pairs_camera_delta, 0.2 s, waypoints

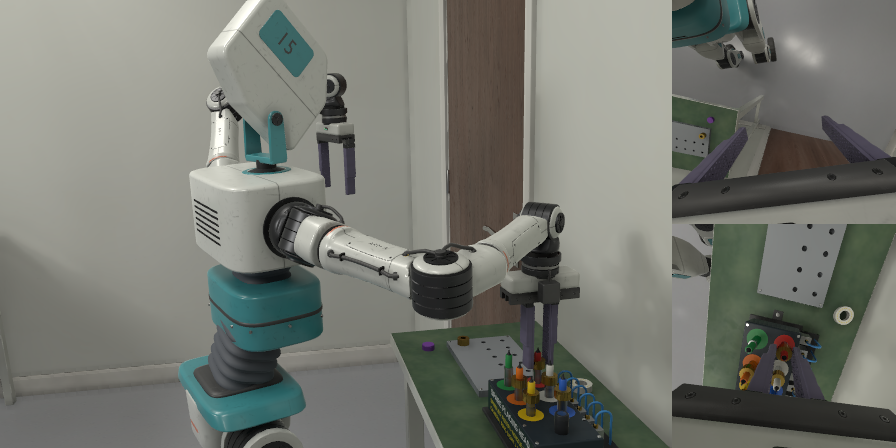R 366 245 1216, 5 97 23, 98 -8 16, 26. L 5 -99 1757, 5 97 23, -45 -18 87, 128. Base. Camera 652, -5 -97 -23

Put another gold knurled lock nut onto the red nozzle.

R: position x=+0 y=+2 z=+0 rotation rx=+2.5 ry=+46.7 rz=+10.3 grip=-6 | L: position x=+0 y=+0 z=+0 | base forward=+0 left=+0 turn_left=+0.0
